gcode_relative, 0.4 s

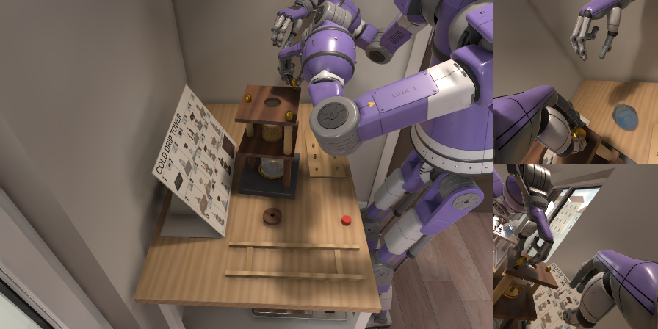R 407 -294 360, 38 47 -80, 50 63 60, 34, tips 15 22 125, 23 71 126, 7 71 125, -10 40 66. L 372 -121 328, 1 0 -100, -80 60 -1, 14, tips 15 -33 124, 23 -62 125, 6 -61 125, -10 -40 61. Base. Camera 425 774 827, 8 -73 -68, -100 -6 -5

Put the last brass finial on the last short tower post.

T1 G91 G1 X0.0 Y0.0 Z0.0 A0.0 B0.0 C0.0 S34.3
T2 G91 G1 X-1.1 Y2.6 Z-13.5 A-0.9 B-0.6 C0.0 S0.0
